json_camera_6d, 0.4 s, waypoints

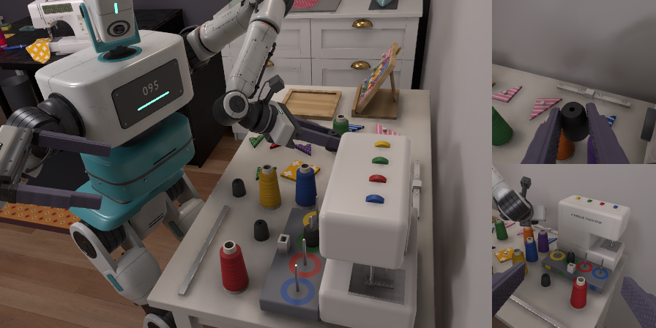R -248 17 728, 94 16 30, 14 61 -78, 128. L 199 -57 982, 89 22 39, 23 53 -82, 33. Base. Camera 703, -11 -82 -56
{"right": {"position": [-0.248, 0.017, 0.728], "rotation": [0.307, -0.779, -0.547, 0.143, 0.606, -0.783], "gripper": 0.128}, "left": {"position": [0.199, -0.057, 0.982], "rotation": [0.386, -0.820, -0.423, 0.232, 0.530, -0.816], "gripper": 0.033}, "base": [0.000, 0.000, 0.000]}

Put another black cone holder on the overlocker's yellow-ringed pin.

{"right": {"position": [-0.248, 0.017, 0.728], "rotation": [0.306, -0.779, -0.547, 0.143, 0.606, -0.782], "gripper": 0.128}, "left": {"position": [0.151, 0.000, 0.914], "rotation": [0.400, -0.765, -0.505, 0.040, 0.565, -0.824], "gripper": 0.025}, "base": [0.000, 0.000, 0.000]}
